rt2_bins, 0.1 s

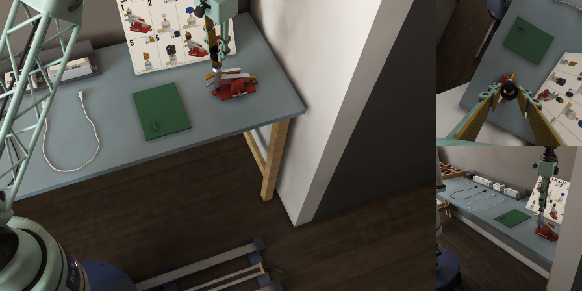R 768 501 225, 0 0 -100, -38 92 0, 45. Base. Camera 467 -473 1210, 16 52 -84, 95 -31 -1

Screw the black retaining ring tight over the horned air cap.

0 128 128 123 128 128 128 202 128 128 128
